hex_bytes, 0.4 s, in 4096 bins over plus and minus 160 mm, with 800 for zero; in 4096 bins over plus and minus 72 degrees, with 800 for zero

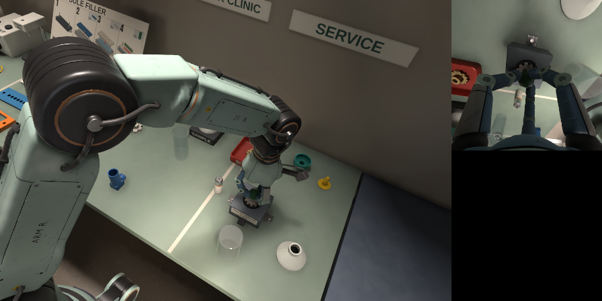R 126 623 415, 0 100 0, -73 0 -68, 20, tips 0 -18 145, 16 3 144, -13 16 146. Base. Camera 1526, 6 75 66, 100 -8 0

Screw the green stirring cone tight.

8008008007FF80181AD3480072A85892F7DD8757559668A6800800800
